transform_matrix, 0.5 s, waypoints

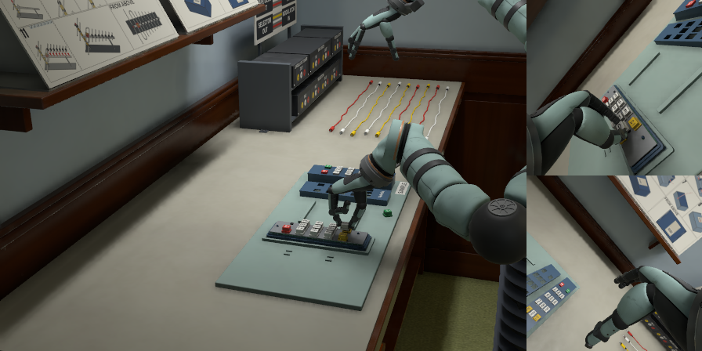R 517 -135 1095, 0 0 -100, 100 0 0, 81, tips 13 -10 103, 18 89 104, 3 90 105. L 503 250 856, 4 0 -100, -100 4 -4, 3, tips 13 -27 104, 13 -50 105, 6 -37 57. Base. Camera 284 1442 1429, 28 -89 -37, -96 -30 -2
right matrix: 0.001 1.000 -0.003 0.517 1.000 -0.001 0.000 -0.135 0.000 -0.003 -1.000 1.095; gripper: 0.081; thumb: 0.013 -0.010 0.103; index: 0.018 0.089 0.104; middle: 0.003 0.090 0.105
left matrix: -0.037 -0.999 0.039 0.503 -0.999 0.037 -0.004 0.250 0.003 -0.039 -0.999 0.856; gripper: 0.003; thumb: 0.013 -0.027 0.104; index: 0.013 -0.050 0.105; middle: 0.006 -0.037 0.057
base: 0.000 0.000 0.000

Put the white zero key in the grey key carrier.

right matrix: 0.001 1.000 -0.003 0.517 1.000 -0.001 -0.003 -0.135 -0.003 -0.003 -1.000 1.095
left matrix: -0.038 -0.999 0.035 0.502 -0.999 0.038 -0.007 0.250 0.006 -0.035 -0.999 0.847; gripper: 0.001; thumb: 0.014 -0.033 0.103; index: 0.014 -0.044 0.104; middle: 0.005 -0.037 0.057
